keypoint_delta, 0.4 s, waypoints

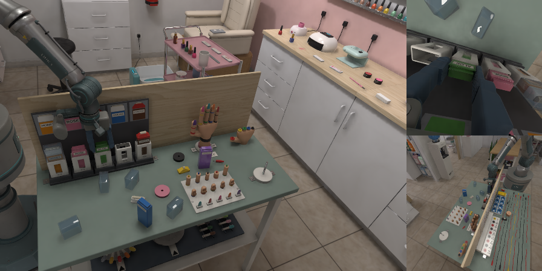R -322 752 798, -2 100 3, -91 -1 -41, 49. Base. Camera 878, 7 63 77, 99 -12 0

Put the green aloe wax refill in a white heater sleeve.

R500501500514501506487501493 B500500500
